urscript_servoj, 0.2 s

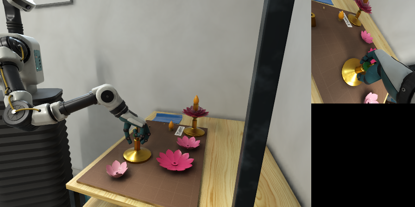R joints 19 39 91 36 -74 4, 521 -462 79, -1 -1 -100, 100 -5 -1, 33, tips 15 23 124, 24 71 125, 6 71 125, -10 40 66, -21 39 59. Torso joints 388. Base. Camera 414 -1097 407, 27 93 -26, 96 -28 1
servoj([0.3392, 0.6786, 1.5965, 0.6250, -1.2829, 0.0620])
rq_move(167)
set_thumb([0.015, 0.023, 0.124])
set_index([0.024, 0.071, 0.125])
set_middle([0.006, 0.071, 0.125])
set_ring([-0.010, 0.040, 0.066])
set_little([-0.021, 0.039, 0.059])
set_torso([0.388])
set_base([0.000, 0.000, 0.0000])

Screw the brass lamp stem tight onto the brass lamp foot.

servoj([0.4314, 0.7511, 1.4473, 1.0060, -1.3208, -0.4707])
rq_move(166)
set_thumb([0.016, 0.023, 0.124])
set_base([0.000, 0.000, 0.0002])
